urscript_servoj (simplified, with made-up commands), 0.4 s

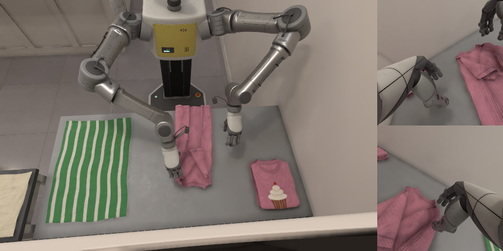R joints 96 39 -103 94 58 -49 96, 759 -16 898, 0 15 -99, 100 1 0, 52, tips 13 17 134, 25 84 136, 6 85 135, -12 85 131. L joints 116 65 -123 110 -116 42 -89, 634 224 925, 7 -7 -100, -99 -10 -7, 60, tips 12 -13 134, 24 -89 135, 6 -89 135, -11 -89 131. Torso joints 627. Base. Camera 1020 -16 1844, -44 6 -89, 7 100 3
right: servoj([1.6785, 0.6854, -1.7905, 1.6342, 1.0196, -0.8488, 1.6702])
right: rq_move(128)
right: set_thumb([0.013, 0.017, 0.134])
right: set_index([0.025, 0.084, 0.136])
right: set_middle([0.006, 0.085, 0.135])
right: set_ring([-0.012, 0.085, 0.131])
left: servoj([2.0265, 1.1323, -2.1446, 1.9113, -2.0238, 0.7287, -1.5607])
left: rq_move(108)
left: set_thumb([0.012, -0.013, 0.134])
left: set_index([0.024, -0.089, 0.135])
left: set_middle([0.006, -0.089, 0.135])
left: set_ring([-0.011, -0.089, 0.131])
set_torso([0.627])
set_base([0.000, 0.000, 0.0000])

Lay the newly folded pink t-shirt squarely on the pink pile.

right: servoj([1.6782, 0.6749, -1.7889, 1.6104, 1.0322, -0.8491, 1.6604])
right: rq_move(123)
right: set_thumb([0.013, 0.016, 0.134])
right: set_index([0.025, 0.085, 0.136])
right: set_middle([0.006, 0.086, 0.135])
right: set_ring([-0.012, 0.086, 0.131])
left: servoj([1.9872, 1.0637, -2.1293, 1.7714, -1.9121, 0.6602, -1.6798])
left: rq_move(97)
left: set_thumb([0.012, -0.011, 0.134])
left: set_index([0.024, -0.092, 0.135])
left: set_middle([0.006, -0.092, 0.135])
left: set_ring([-0.011, -0.092, 0.131])
set_base([0.000, 0.000, -0.0001])
